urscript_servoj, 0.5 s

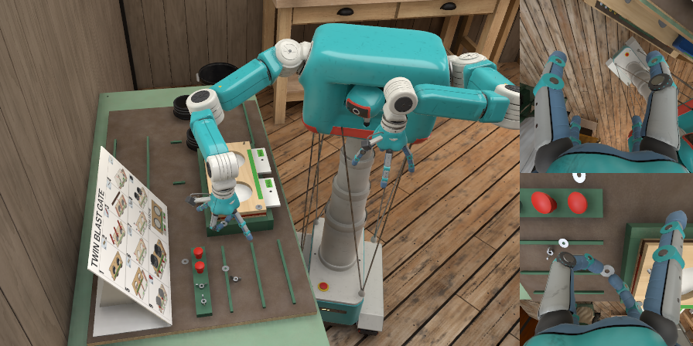R joints 56 56 -46 78 -105 95 54, 531 -378 105, 0 0 -100, -90 43 0, 15, tips 0 -14 111, 91 0 113, 0 14 111, -87 0 116. L joints 102 32 -68 90 -75 97 -9, 419 27 294, 0 0 -100, 0 -100 0, 126, tips 0 73 123, 73 0 123, 0 -73 123, -73 0 123. Torso joints 483. Base. Camera 1444 -151 1135, -74 -11 -67, -16 99 2
servoj([0.9857, 0.9801, -0.7998, 1.3678, -1.8359, 1.6640, 0.9424]) # right
rq_move(226) # right
set_thumb([0.000, -0.014, 0.111]) # right
set_index([0.091, 0.000, 0.113]) # right
set_middle([0.000, 0.014, 0.111]) # right
set_ring([-0.087, 0.000, 0.116]) # right
servoj([1.7764, 0.5546, -1.1931, 1.5673, -1.3158, 1.6941, -0.1611]) # left
rq_move(0) # left
set_thumb([0.000, 0.073, 0.123]) # left
set_index([0.073, 0.000, 0.123]) # left
set_middle([0.000, -0.073, 0.123]) # left
set_ring([-0.073, 0.000, 0.123]) # left
set_torso([0.483])
set_base([0.000, 0.000, 0.0000])

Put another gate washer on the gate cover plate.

servoj([0.8208, 1.1482, -0.7188, 1.7045, -1.7772, 1.6671, 0.9224]) # right
rq_move(254) # right
set_thumb([0.000, -0.011, 0.110]) # right
set_index([0.089, 0.000, 0.114]) # right
set_middle([0.000, 0.009, 0.108]) # right
set_ring([-0.085, 0.000, 0.117]) # right
set_base([0.000, 0.000, -0.0001])
